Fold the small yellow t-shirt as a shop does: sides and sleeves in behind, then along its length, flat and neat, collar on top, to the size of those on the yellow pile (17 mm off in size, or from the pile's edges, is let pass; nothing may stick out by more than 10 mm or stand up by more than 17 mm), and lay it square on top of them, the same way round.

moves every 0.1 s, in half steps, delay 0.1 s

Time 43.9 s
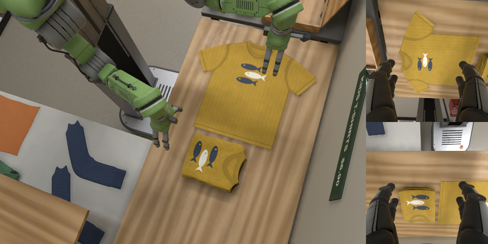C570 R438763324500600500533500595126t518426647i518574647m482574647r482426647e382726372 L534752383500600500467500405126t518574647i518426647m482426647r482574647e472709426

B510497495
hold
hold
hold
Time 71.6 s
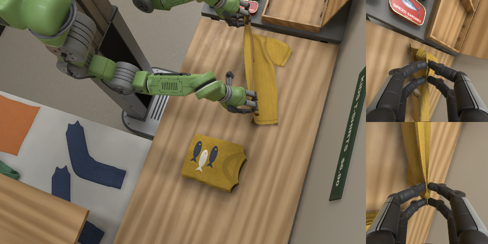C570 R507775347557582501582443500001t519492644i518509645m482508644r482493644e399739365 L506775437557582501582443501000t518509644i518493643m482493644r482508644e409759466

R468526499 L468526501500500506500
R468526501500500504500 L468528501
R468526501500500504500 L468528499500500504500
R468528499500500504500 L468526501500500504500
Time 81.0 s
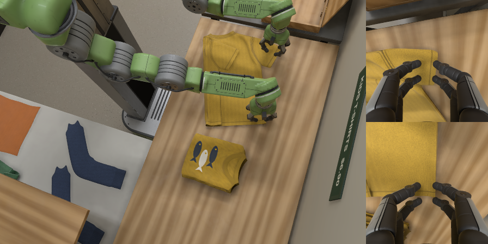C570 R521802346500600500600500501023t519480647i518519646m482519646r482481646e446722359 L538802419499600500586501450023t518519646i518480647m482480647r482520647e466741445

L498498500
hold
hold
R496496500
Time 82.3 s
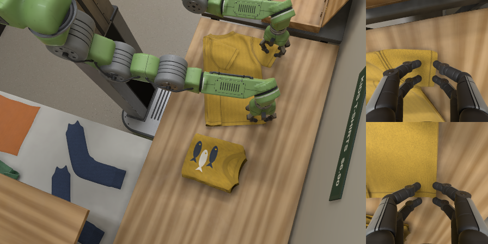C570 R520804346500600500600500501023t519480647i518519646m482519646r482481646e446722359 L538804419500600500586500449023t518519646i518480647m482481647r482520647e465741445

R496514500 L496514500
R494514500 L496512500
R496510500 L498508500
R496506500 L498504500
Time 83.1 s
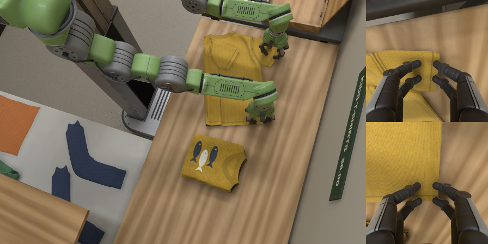C570 R519808346500600500600500501023t519480647i518519646m482519646r482481646e446723359 L538808419500600500586500449023t518519646i518480647m482481647r482520647e465741445

hold
hold
L496498502
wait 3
R498500500
R498502500 L498502500
R496502500 L498504500
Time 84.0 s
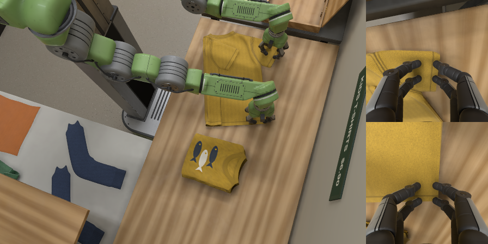C570 R520808346500600500600500501023t519480647i518519646m482519646r482481646e446723359 L538808419500600500586500449023t518519646i518480647m482481647r482520647e465741445

R496502500 L498506500
L498506500
R496502500 L496506500
R498504500
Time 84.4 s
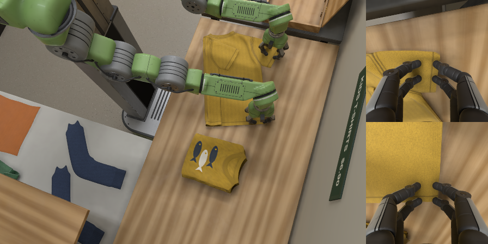C570 R519808346500600500600500501022t519481647i518519646m482519646r482481646e446723359 L538808419500600500586500449022t518519646i518480647m482481647r482519647e465741445

Lm500499500
R498506500r500499501 L498508502t500501500
Rm500501501
Rt499500500 L496506500
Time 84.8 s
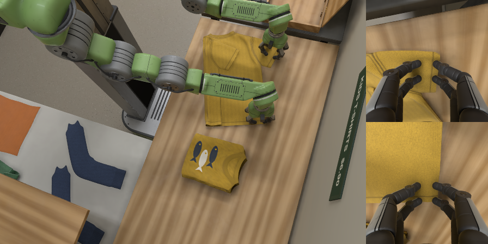C570 R520808346500600500600500501022t519480647i518519646m482519646r482481646e447723359 L538809419500600500586500449022t518519646i518481647m482481646r482519647e465741445

Ri500501501
hold
Rm500502501 Lt500501501
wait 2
Rt501502499i500497499m500498499r500503499 Lt500498499i500504499m500503499r500496499
Rt501507498i500489497m500490497r500511497 L496508502t500492497i500512496m500512496r500488496
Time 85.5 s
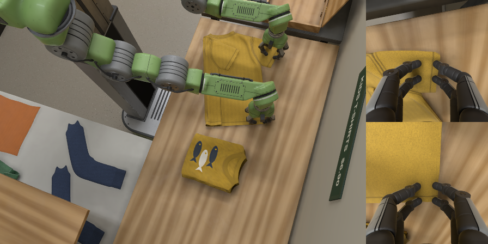C570 R520808346500600500600500501021t518481646i518518646m482518646r482481646e447723359 L538809419501600500586500449022t518519647i518481646m482481646r482519646e465741445

R496504500t500512495i500482493m500483493r500518493 Lt500487495i500519493m500519493r500481493
R496504500t500513495i500482492m500481492r500518492 Lt500488495i500518493m500517493r500483493
Rt500513495i500483492m500482492r500517492 Lt500488496i500517493m500516493r500483493
R496500502t500508497i500489495m500487495r500512495 L496502500t500492497i500511495m500512495r500487495
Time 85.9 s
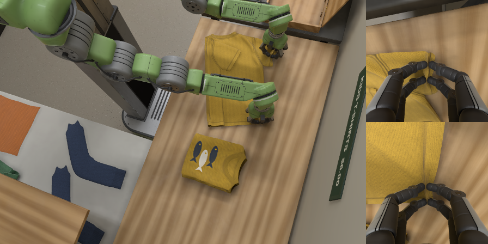C570 R520809346500600500600500501000t518490643i518506642m482507642r482492642e447723359 L538809419500600500586500449000t518510643i518493643m482492643r482508643e465741445

R496502502t500507498i500491496m500490496r500510496 L496504500t500493498i500509496m500510496r500490496
R496504500t500505499i500493498m500492498r500508498 L496506500t500496499i500506498m500507498r500493498
Rt500503500i500495499m500495499r500505499 Lt500498500i500503499m500504499r500497499
R496506500t500501501i500498500m500497500r500503500 Lt500500501i500500501m500501501r500499501
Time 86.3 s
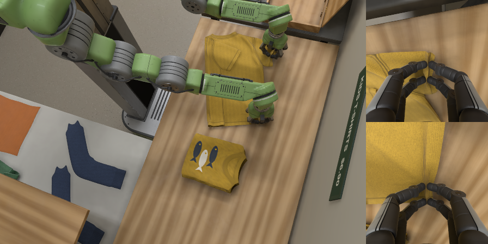C570 R519809346500600500600500501001t518490644i518507643m482507644r482492644e447723359 L538809419501600500586499449001t518510644i518493643m482491644r482508644e465741445

Rt500503499i500494498m500494498r500506498 Lt500497499i500505498m500506498r500494498
Ri500495499m500495499r500505499 L496508500i500505498
Rt500507498i500489496m500489496r500511496 Lt500492497i500512495m500513495r500488495
Rt500510496i500486493m500486493r500515493 Lt500489495i500516492m500517492r500483492
Rt500517492i500477487m500477487r500524487 Lt500482491i500525486m500526485r500474485
R496506500t500518491i500475485m500475485r500526485 Lt500479489i500529482m500530482r500470481
Rt500524486i500467478m500467478r500533478 L496506502t500476486i500533478m500534478r500467477
Rt500525485i500465476m500465476r500535476 Lt500476485i500534476m500535476r500466476
Lt500476485r500465476
Rt500525485 Li500535476
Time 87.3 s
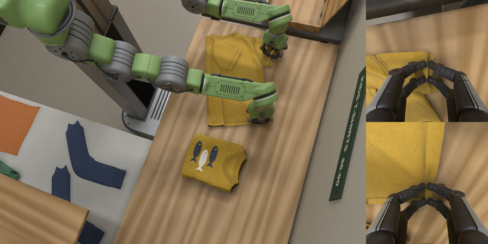C570 R520809346500600500600500501000t518491644i518507644m482507644r482492644e447723359 L538809419501600500586499449000t518508644i518492644m482492644r482508644e465741445

Rm500465476
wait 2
R496504502 L494502500500500500500
R496502502500500498500 L494494500500500498500
R496498502500500496500 L494484500502498496500
R494494500500500494500 L492474500504498494500
R494490500500500494500 L490466500504496492500
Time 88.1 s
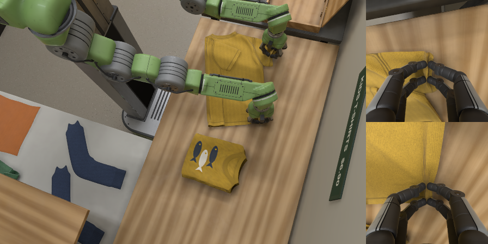C570 R520809346502600500600498501000t518491644i518507644m482506644r482492644e444725359 L537807419503600501587498450000t518508644i518493644m482492644r482508644e462743445

R494486500500500494500 L486464500504494490500
R494486500500500492500 L484464501504492490500
R492488500500500492500 L482466501504492492500
R492488500500500494500 L480468501504490492500
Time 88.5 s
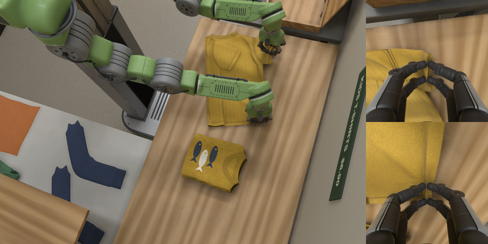C570 R519806346507600500600493501000t518491644i518507644m482506644r482492644e439728360 L535800419510599504589493454000t518508644i518493644m482492644r482508644e457746446

R492488500500500494500 L480470499504488492500
R490488500500500494500 L476474501504488492500
R490488500500500494500 L474474501504486492500
R490490500500500494500 L470474501504484492500
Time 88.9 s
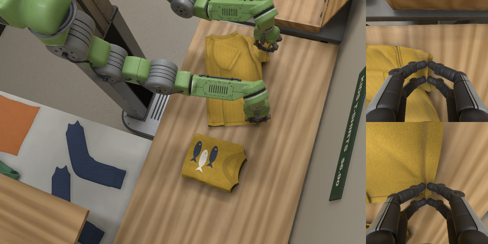C570 R517804346511599500599489501000t518491644i518507644m482506644r482492644e434730360 L531794419516598508591488461000t518508644i518493644m482492644r482508644e451748446

R488492500500500494500 L470474499504484494500
R488492500500500494500 L468480499504484494500
R488492500500500494500 L468482501504484494500
R488494500500498494500i500465475 L466486501504482494500
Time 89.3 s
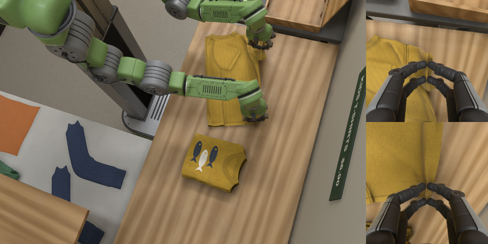C570 R515802346516599500599484501000t518491644i518507644m482506644r482492644e429732361 L524789419520597512595484472000t518508644i518493644m482492644r482508644e446750447

R488494500500498494500 L466486501502482494500
R488494500502500494500 L464488499502482494500
R488494500502502494500 L464488501502480494500
R488496500500500494500 L464490499502480494500
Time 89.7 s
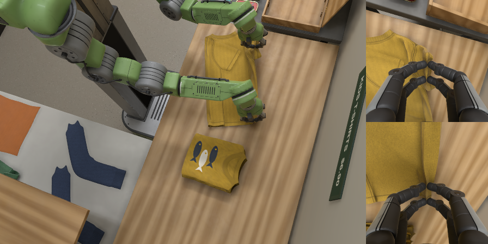C570 R513801346520598501598480501000t519491644i518507644m482506644r482492644e424734361 L517786419523596517597479485000t518508644i518493644m482492644r482508644e440752447

R486498500500500494500 L464492499500480496500
R488496500500500492500 L462496501500480496500
R488498500500500492500 L464498501500480494500
R486500500500500494500 L462502501502480494500
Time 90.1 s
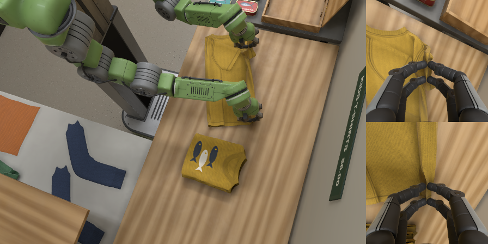C570 R511801346525597500597475501000t519491644i518507644m482506644r482492644e419737362 L510785419524595520597475500000t518508644i518493644m482492644r482508644e435753449

R486500502500500494500 L462504501502480494500
R488500502500500494500 L462504501500480494500
R488500500500500494500 L462506499498480494500
R488500500500500494500 L464508501498482494500
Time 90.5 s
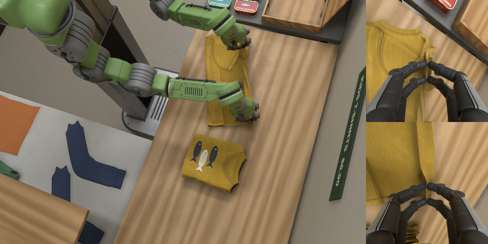C570 R509801346529596500596471501000t519491644i518507644m482506644r482492644e414739363 L502785419526594524594470514000t518508644i518493644m482492644r482508644e430754451

R486502500500500494500 L466510501498482494500
R488502500500500494500 L466512501498482494500
R488504500500500494500 L466514501496484494500
R490504500500500492500 L468516501496484494500
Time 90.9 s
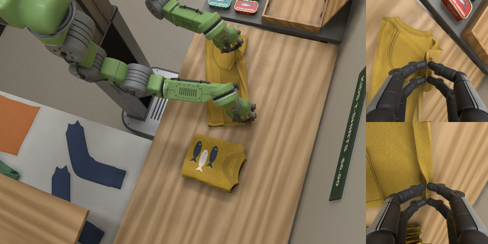C570 R507801346533594501594467501000t519491644i518507644m482506644r482492644e410740363 L495788419527593526590466527000t518508644i518493644m482492644r482508644e425755454

R488506500500500494500 L468520501496484494500
R490506500500500496500 L470522501496486494500
R492506500 L472524501496488496500
R492506500500500498500 L476526501494488496500
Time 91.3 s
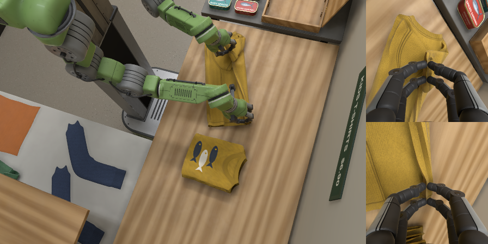C570 R505803346537593501593463501000t519491644i518507644m482506644r482492644e407742364 L488792419528592527585463538000t518508644i518493644m482492644r482508644e421757458

R492508500 L478528503494490496500
R492508502 L480532503492492496500
R494508502 L484532501492494496500
R496508502 L490528502492496496500
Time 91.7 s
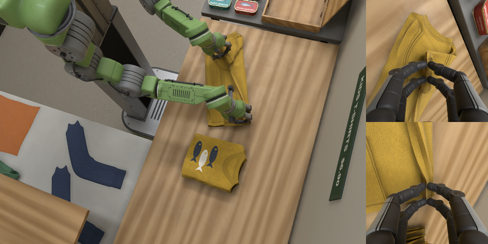C570 R503805346537593501593463501000t519491644i518507644m482506644r482492644e405742364 L484800419529593523581463546000t518508644i518493644m482492644r482508644e417758462

R496508500 L492526502492498496500
R498506500 L494522502494498496500
R498504500 L496516500496500496500
hold
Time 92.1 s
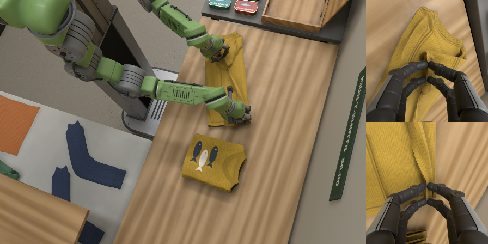C570 R503806346537593501593463501000t519491644i518507644m482506644r482492644e405743364 L483804419531593520579463549000t518508644i518493644m482492644r482508644e415758466

L498500500498500500500
hold
hold
hold
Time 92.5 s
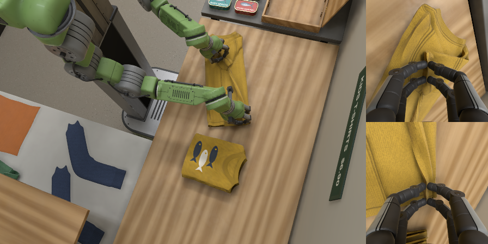C570 R503806346537593501593463501000t519491644i518507644m482506644r482492644e405743364 L483805419531593519579463549000t518508644i518493644m482492644r482508644e415758466

hold
L500500502
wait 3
R498498502500500494500 L498498502504500494500
R496498502500500486500 L498498502508500486500
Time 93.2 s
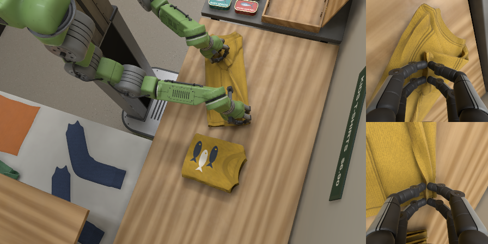C570 R503806346539592501592461501000t519491644i518507644m482506644r482492644e404743364 L483805419533592520579462549000t518508644i518493644m482492644r482508644e414758466

R492498500499500478500 L498496500511500480500
R490498500501500474500 L496494498513500478500
R490496500501500478500 L496496500511500482500
R492496500500500486500t500523487i500467478m500468479r500533479 L498496500508500488500t501478487i500532480m500532480r500468479
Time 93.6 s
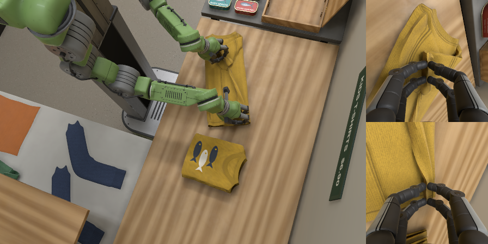C570 R502806346552586501586448501000t519492644i518507644m482506644r482492644e395746366 L483804419544585527573448545000t518508644i518493644m482493643r482508644e414758467

R496496500500500492500t500518491i500473484m500474485r500526485 Lt501481490i500527484m500527484r500472483
R498496500t500516492i500476486m500477487r500524487 L498496500t501483491i500525486m500525486r500474485
R496496502t500511495i500482491m500483492r500517492 Lt501488494i500518491m500518491r500481490
R496496502t500501499i500496498m500497498r500503498 L496496500t501499499i500503499m500503499r500496498
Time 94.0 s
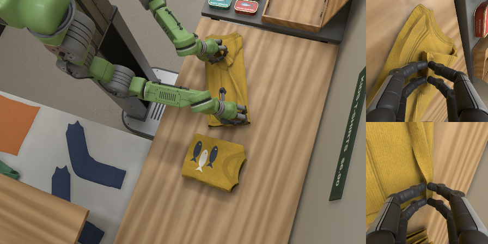C570 R502805346556583501583444501000t519491644i518507644m482507644r482492644e393746367 L483803419547583529571444544000t518509644i518493644m482493644r482508644e415758467

R496494500t500493502i500508502m500508502r500493502 L494496500t501507502i500492503m500493503r500507502
R496494500m500509502r500492502 L494496498t500508502i500490503m500491503r500509502
R496494500t500490502i500513502m500514502r500488502 L496496498t500510503i500486503m500487503r500512503
R496494502500500502500t500496501i500506501m500506501r500494501 L496494498500500502500t500504501i500494501m500494501r500506501
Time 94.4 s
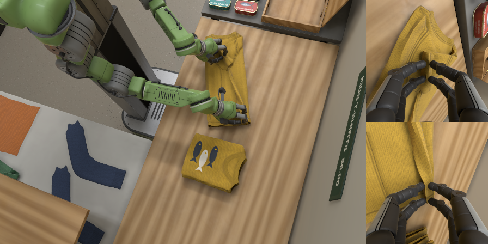C570 R501804346556583501583444501015t519484646i518515646m482515646r482485646e392746367 L482803419547583529571444544017t518517647i518484647m482484647r482516646e415758467

R496494502t500495500i500506500m500506500r500494500 L496494498t500505500i500494500m500494500r500506500
R494494502500500502500t500498500m500502500r500498500 L496494500498500502500t500501500i500499500m500498500r500502500
R492494500498500504500t500495500i500505500m500505500r500495500 L496492500496500504500t500505500i500495500m500495500r500505500
R494492500498500506500 L494490500
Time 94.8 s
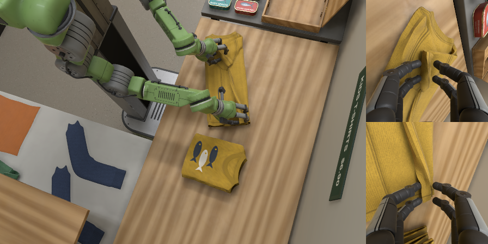C570 R500803346555584501584445501025t519480647i518520646m482520646r482480646e392746367 L482802418546584528572446544024t518520647i518480647m482480647r482520647e415758467

R496486502500500506500 L494488500498500504500
R496482500500500508500 L496484498496500508500
R494476500500500512500 L496478498494500510500
R494470500500500514500 L496472500492500512500
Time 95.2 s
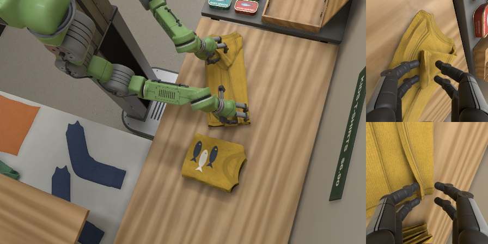C570 R499800346549587501587451501031t519476647i518523647m482524647r482476646e395744366 L481798418541588525575452546032t518524647i518476647m482476647r482524647e415758466

R494466502500500514500 L496468502492500512500
R496466502500500514500 L498468500492500512500
R498472500498500512500 L498474500494500510500
R498480500498500510500 L498482500496500506500
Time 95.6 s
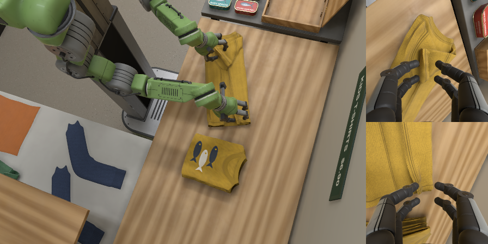C570 R498793346540592500592460501031t519476647i518523647m482524647r482476646e399741365 L480792418533592520579461548032t518524647i518476647m482476647r482524647e416757464

R498488500500500506500 L498490500498500504500
hold
hold
hold
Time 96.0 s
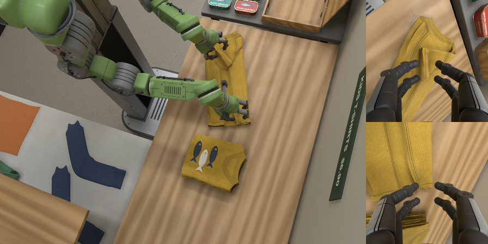C570 R498792346537593500593463501031t519476647i518523647m482524647r482476646e400740365 L480791418531593519579463548032t518524647i518476647m482476647r482524647e416757464

L502500502496498504500
L508500502492498510500t500501500i500499500m500499500r500501500
L514498502489500516500
L520500501487500522500i500499500m500499500r500501500
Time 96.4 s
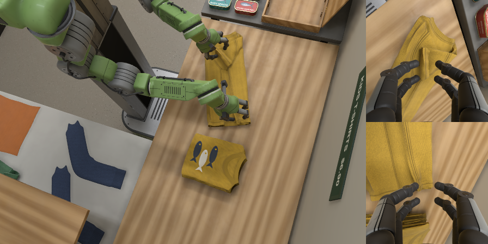C570 R498792346537593500593463501031t519476647i518523647m482524647r482476646e400740365 L481791418526595516581469550033t518524647i518476647m482476647r482524647e418757462

L520504503485500524500r500501500
L520506503485500524500t500501500i500499500m500498500r500501500
L518506503485500524500r500501500
L516508503485500522500t500502500i500498500r500502500
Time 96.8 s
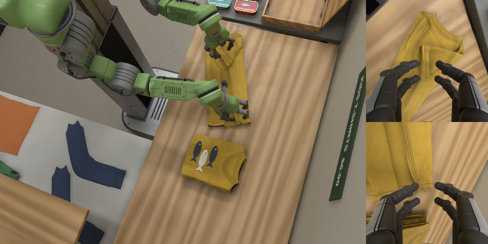C570 R498792346537593500593463501031t519476647i518523647m482524647r482476646e400740365 L485792418508600505585490553034t518525647i518475647m482474647r482525647e423756458

L514510502487500520500
L512512502489500520500t500502500i500498500m500499500
L508512502489500518500
L506514502490500514500
